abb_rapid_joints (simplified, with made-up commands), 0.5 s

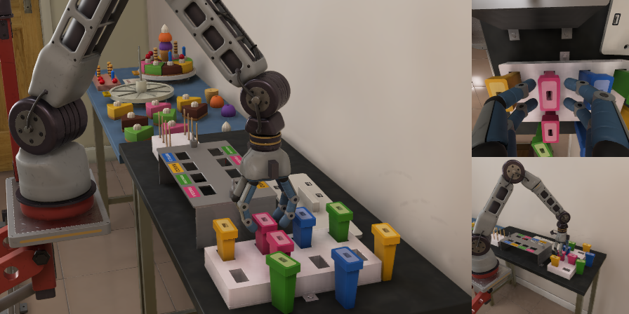R joints 41 26 113 0 41 -41, 655 -328 102, 0 0 -100, 100 0 0, 44, tips 18 -30 147, 18 30 147, -18 30 147, -18 -30 147. Torso joints 413. Camera 222 -1509 698, 28 89 -35, 95 -31 -1
MoveAbsJ [41.1,25.9,113.2,-0.3,40.8,-40.8], v10, fine, tool0;
g_MoveTo 44.2;
Set_thumb [18.4,-30.1,147.1];
Set_index [18.4,30.1,147.1];
Set_middle [-18.4,30.1,147.1];
Set_ring [-18.4,-30.1,147.1];
Set_torso [412.8];

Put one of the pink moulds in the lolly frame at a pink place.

MoveAbsJ [41.1,25.9,113.1,-0.3,40.8,-40.8], v10, fine, tool0;
g_MoveTo 16.1;
Set_thumb [18.4,-21.5,146.1];
Set_index [18.4,22.0,146.1];
Set_middle [-18.4,22.0,146.1];
Set_ring [-18.4,-22.0,146.1];
